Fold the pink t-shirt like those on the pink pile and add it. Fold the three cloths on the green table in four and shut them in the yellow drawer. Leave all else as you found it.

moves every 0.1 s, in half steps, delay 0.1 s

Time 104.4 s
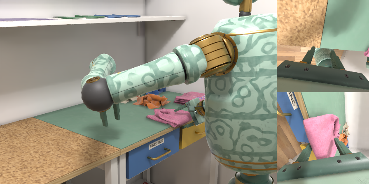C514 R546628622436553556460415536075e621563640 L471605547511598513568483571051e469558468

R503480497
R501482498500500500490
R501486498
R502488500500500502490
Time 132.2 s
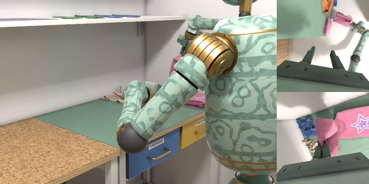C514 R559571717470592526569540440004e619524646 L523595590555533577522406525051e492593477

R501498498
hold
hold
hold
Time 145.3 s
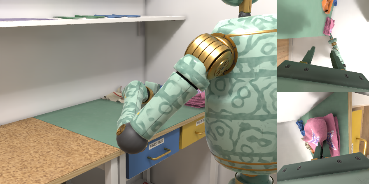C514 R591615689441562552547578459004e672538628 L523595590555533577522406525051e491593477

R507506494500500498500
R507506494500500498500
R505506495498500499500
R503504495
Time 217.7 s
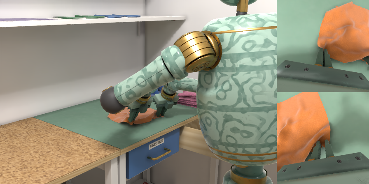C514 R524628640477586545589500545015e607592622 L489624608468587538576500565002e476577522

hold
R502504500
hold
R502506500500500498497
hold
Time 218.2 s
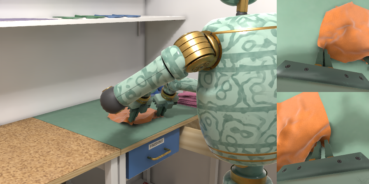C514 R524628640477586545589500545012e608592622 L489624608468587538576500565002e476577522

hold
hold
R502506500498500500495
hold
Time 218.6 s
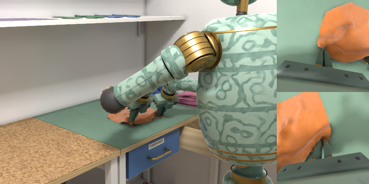C514 R524628640477586545589500545002e607592622 L489624608468587538576500565002e476577522

R502504500
hold
R502506500
hold
hold
hold
hold
hold
hold
hold
hold
R502504500
hold
R502506500
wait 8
R502504500
hold
R502506500
hold
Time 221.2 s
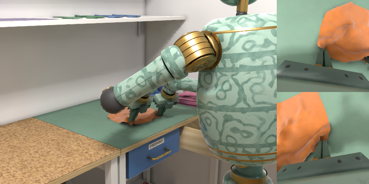C514 R524628640477586545589501545002e608592622 L489624608468587538576500565002e476577522

hold
hold
hold
hold
hold
hold
hold
R502504500
hold
R502506500
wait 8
R502504500
hold
R500506500
hold
hold
R502504500
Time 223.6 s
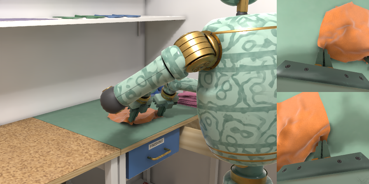C514 R524628640477586545589500545002e608592622 L489624608468587538576500565002e476577522

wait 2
R500502498500494498500 L501498498500498500500
R499498496500486498500 L502496493500494500500
R499488494500478500500 L503490487500492500500
R497476495500472500500 L504482483500490502500
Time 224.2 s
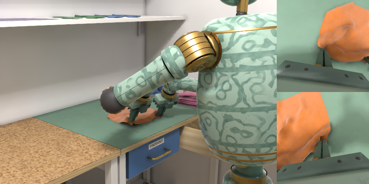C514 R524628639475587544587500550002e608592622 L489624608467587537574500567002e476577522

R497464495500468500500 L506476480500488502500
R496458491500468500500 L509472477500488500500
R498452490500472500500 L511466477498490500500
R497444488498480500500 L512460474498492500500
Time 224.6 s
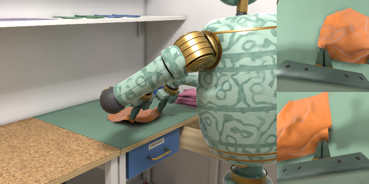C514 R523620637465586536572500570002e612588628 L490618603463587534568500573002e475576521

R503438485498488500500e494480518 L512448474
R510436481e491480514 L513440476500498500500
R514438480e488484511 L513438476
R514438480 L511438477
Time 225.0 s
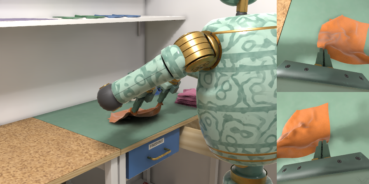C514 R524608635462587533566500575002e611585631 L493608598462587533566500575002e473573521

R513438478 L511438479
R515438478 L514436480
R517438477 L514436480
R516438480 L512436481
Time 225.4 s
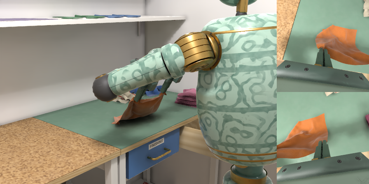C514 R528593629462587533566500575002e607579634 L496593593462586533566500575002e468562524

R514436480e487426542 L512436481e478414511
R512436481e490398554 L513436478498500499500e480406509
R514434480497500497500e491394547 L513434478e485402506
R514436480 L514436480497498497500e490408502
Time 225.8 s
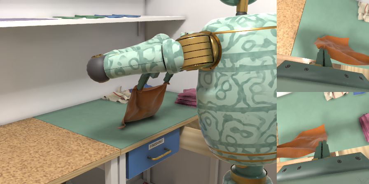C514 R530581626462586533566500575002e606566642 L498581589462587533566500575002e464548525

R514434480497500497500 L514434480497498497500e496420501
R514436480497500497500 L514436480497500497500e499430496
R512436481 L514436482497500497500e500422490
R512438481497500497500 L512438483497500497500e505424488
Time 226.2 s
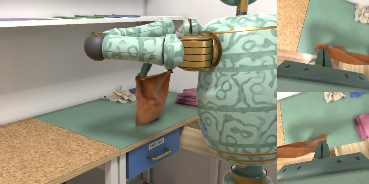C514 R534566621465588532566499575002e603543647 L502565584464588532566500575002e463526525

R510448483 L511448487
R505462488498500499500 L508464490498500499500
R503482495 L503482495
hold
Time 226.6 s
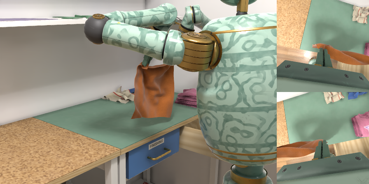C514 R535556618466589530566499575002e603533648 L504555581466589530566500575002e464517523

hold
hold
hold
hold
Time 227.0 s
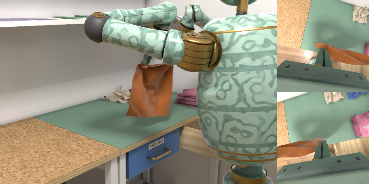C514 R535556618466589530566500575002e603533648 L504555582466589530566500575002e464517523

hold
hold
hold
hold
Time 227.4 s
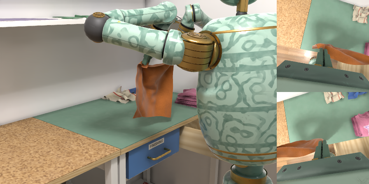C514 R535556618466589530566500575002e603533648 L504555582466589530566500575002e464517523

hold
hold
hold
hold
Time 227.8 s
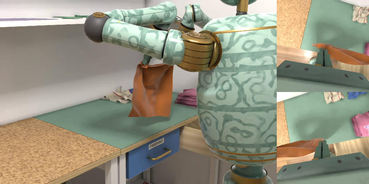C514 R535556618466589530566500575002e603533648 L504555582466589530566500575002e464517523

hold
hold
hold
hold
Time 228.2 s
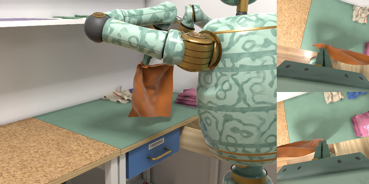C514 R535556618466589530566500575002e603533648 L504555582466589530566500575002e464517523

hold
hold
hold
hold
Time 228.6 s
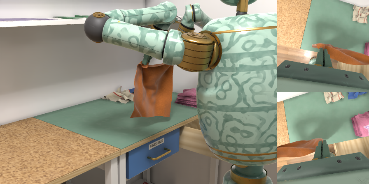C514 R535556618466589530566500575002e603533648 L504555582466589530566500575002e464517523

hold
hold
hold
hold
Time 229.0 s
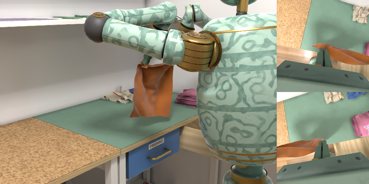C514 R535556618466589530566500575002e603533648 L504555582466589530566500575002e464517523

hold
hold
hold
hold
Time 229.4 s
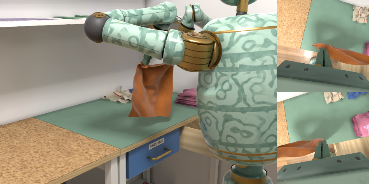C514 R535556618466589530566500575002e603533648 L504555582466589530566500575002e464517523

R500508500498500500500 L500510498
R500522500498500499500 L500524498498500499500
R497536503497500497500 L494540501495500495500
R494544508497500497500e500548498 L489548507
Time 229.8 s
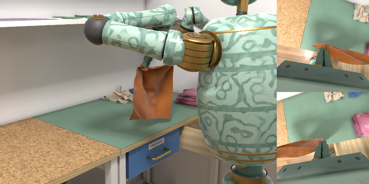C514 R535560619467590529566500575002e603537648 L503560582467590528566500575002e463521523

R485544516497500497500e497554495 L481544515497500497500
R475538524497500497500e491550490 L475538523497500497500
R468530528497500497500e489542488 L470530528497500497500
R466526531e484542483 L464526529
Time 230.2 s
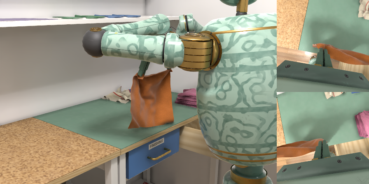C514 R530569623470592526566500575002e601548646 L497569586470592526566501575002e462531523

R464522531498500499500 L462522532500500498500e500544500
R464522531498500499500 L464522531500500498500e503542503
R464526531 L464524531500500498500
R464528531500500500500 L466526531
